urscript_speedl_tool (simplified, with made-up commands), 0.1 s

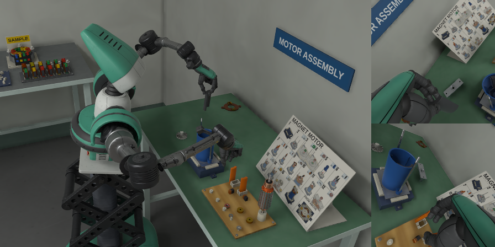R 199 989 1266, 0 100 0, 50 0 87, 25, tips 15 27 124, 23 67 126, 6 67 126, -10 40 66, -21 39 59. L 127 854 1594, -1 100 0, -100 -1 0, 5, tips 14 -37 123, 24 -56 125, 5 -58 125, -10 -43 56, -22 -42 51. Base. Camera 1161, 2 54 84, 100 -3 0

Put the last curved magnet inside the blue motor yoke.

right: speedl(in_tool([0.000, 0.000, 0.000, 0.00, 0.00, 0.00]), a=5)
right: rq_move(190)
right: set_thumb([0.000, 0.000, 0.000])
right: set_index([0.000, 0.000, 0.000])
right: set_middle([0.000, 0.000, 0.000])
right: set_ring([0.000, 0.000, 0.000])
right: set_little([0.000, 0.000, 0.000])
left: speedl(in_tool([0.102, 0.010, -0.029, 0.00, -0.02, 0.72]), a=5)
left: rq_move(255)
left: set_thumb([0.000, 0.000, 0.000])
left: set_index([0.007, -0.021, 0.019])
left: set_middle([0.000, 0.000, 0.000])
left: set_ring([0.000, 0.000, 0.000])
left: set_little([0.000, 0.000, 0.000])
set_base([0.000, 0.000, 0.00])
